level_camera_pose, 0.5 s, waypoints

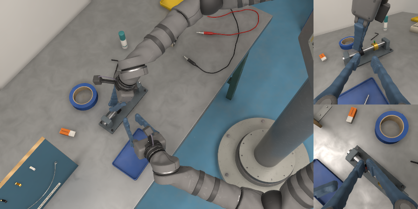R -232 1018 476, -42 90 -9, -23 0 97, 4. L -158 1005 410, -50 35 80, 87 28 42, 30. Camera 1093, -6 90 42, 100 7 0
R442754369458590491477500597004 L461751352450535580587528542030

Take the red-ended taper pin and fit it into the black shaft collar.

R442754369458590491477500597028
